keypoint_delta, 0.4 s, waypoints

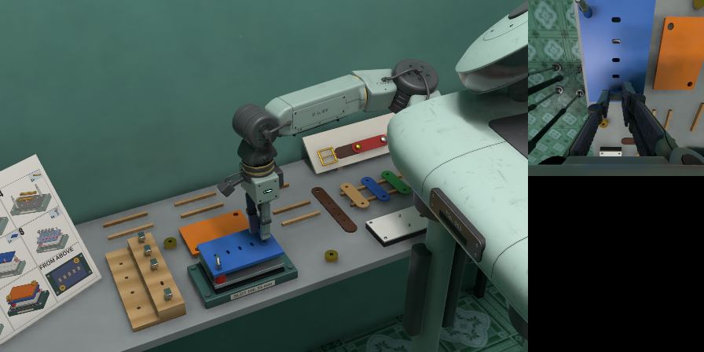R -46 878 1091, 0 100 0, -41 0 91, 19. Base. Camera 1774, -3 57 82, 100 5 0

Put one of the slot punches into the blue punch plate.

R500511500496499509504499491 B500500500
